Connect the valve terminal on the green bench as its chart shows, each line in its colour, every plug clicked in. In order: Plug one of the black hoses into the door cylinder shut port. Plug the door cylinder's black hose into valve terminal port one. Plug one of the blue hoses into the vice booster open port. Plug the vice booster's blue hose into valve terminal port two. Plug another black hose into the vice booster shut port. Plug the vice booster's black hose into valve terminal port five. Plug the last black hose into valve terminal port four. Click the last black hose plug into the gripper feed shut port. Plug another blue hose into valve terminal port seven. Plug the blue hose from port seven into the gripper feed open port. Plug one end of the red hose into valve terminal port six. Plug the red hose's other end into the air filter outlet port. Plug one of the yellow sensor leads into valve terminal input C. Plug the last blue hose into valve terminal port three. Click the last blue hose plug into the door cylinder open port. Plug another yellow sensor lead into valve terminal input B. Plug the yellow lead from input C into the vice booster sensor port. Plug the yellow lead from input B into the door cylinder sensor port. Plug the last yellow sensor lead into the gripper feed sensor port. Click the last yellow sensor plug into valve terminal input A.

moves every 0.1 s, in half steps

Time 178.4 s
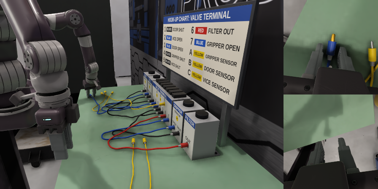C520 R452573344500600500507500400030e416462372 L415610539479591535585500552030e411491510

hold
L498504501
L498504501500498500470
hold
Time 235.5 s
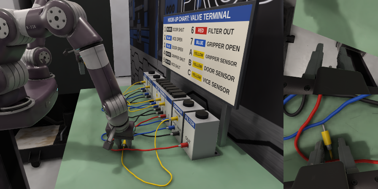C520 R482611401506592538599500485030e450495383 L402574551500600500541500409030e382462511

R497500509496490501500
R495498513496488501500
R495498513496490501500
R496496508497494499500
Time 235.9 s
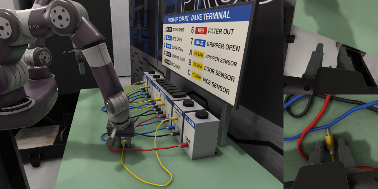C520 R482611404502594535600501492029e450494386 L402574551500600501541500409030e382462511

R498496501499498498471
R499498498
hold
hold
R499496498
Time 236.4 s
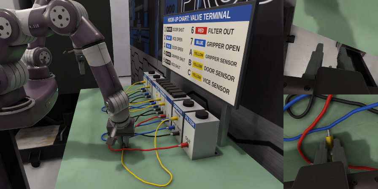C520 R482610404503594535600500492012e450494386 L402574551500600500541500409030e382462511

R498474497494500502500
R499448498489504502500
R502424511485512503500
R505412528482518502500
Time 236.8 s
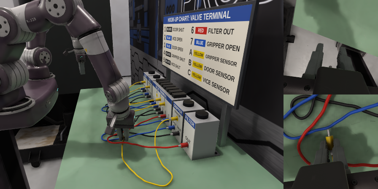C520 R482601404503596528599500488012e446485389 L402574551500600501541500409030e382462511

R512416554485528503500
R520430576489536505500
R523446588493542504500
R526458596497544502500
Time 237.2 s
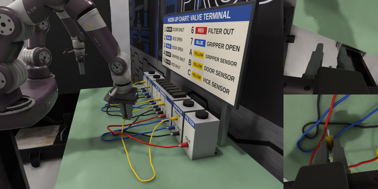C520 R486586419506598517593500464012e439475400 L402574551500600501541500409030e382462511

R526468600500546500500
R526478603501548502500
R527488605503550501500
R527494605503550498500
